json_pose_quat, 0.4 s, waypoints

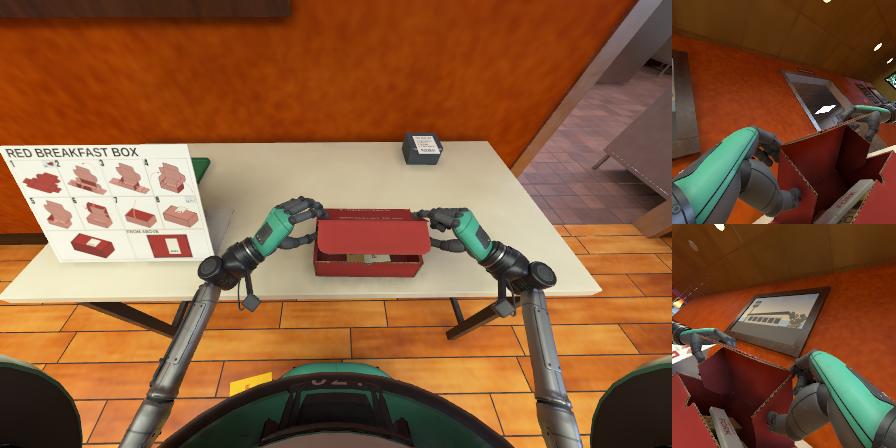R 414 -188 949, 51 74 -44, 32 31 89, 29, tips 16 17 124, 15 78 125, 6 44 74, -10 40 66, -22 39 60. L 419 41 950, 47 -77 -43, -32 30 -90, 46, tips 15 -16 124, 21 -78 126, 4 -78 125, -13 -78 122, -27 -80 109. Base. Head 0 48. Camera 107 0 1350, 62 0 -79, 0 -100 0
{"right": {"position": [0.414, -0.188, 0.949], "rotation": [0.135, 0.287, 0.798, 0.511], "gripper": 0.029, "thumb": [0.016, 0.017, 0.124], "index": [0.015, 0.078, 0.125], "middle": [0.006, 0.044, 0.074], "ring": [-0.010, 0.040, 0.066], "little": [-0.022, 0.039, 0.060]}, "left": {"position": [0.419, 0.041, 0.950], "rotation": [0.116, -0.277, 0.799, -0.521], "gripper": 0.046, "thumb": [0.015, -0.016, 0.124], "index": [0.021, -0.078, 0.126], "middle": [0.004, -0.078, 0.125], "ring": [-0.013, -0.078, 0.122], "little": [-0.027, -0.080, 0.109]}, "base": [0.000, 0.000, 0.000], "head": [0.001, 0.836]}

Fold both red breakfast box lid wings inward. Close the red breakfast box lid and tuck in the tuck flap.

{"right": {"position": [0.411, -0.187, 0.941], "rotation": [0.160, 0.271, 0.794, 0.520], "gripper": 0.030, "thumb": [0.015, 0.016, 0.124], "index": [0.015, 0.077, 0.125], "middle": [0.007, 0.044, 0.074], "little": [-0.021, 0.039, 0.060]}, "left": {"position": [0.416, 0.041, 0.940], "rotation": [0.147, -0.258, 0.794, -0.531], "gripper": 0.045, "thumb": [0.015, -0.016, 0.125], "index": [0.021, -0.075, 0.126]}}
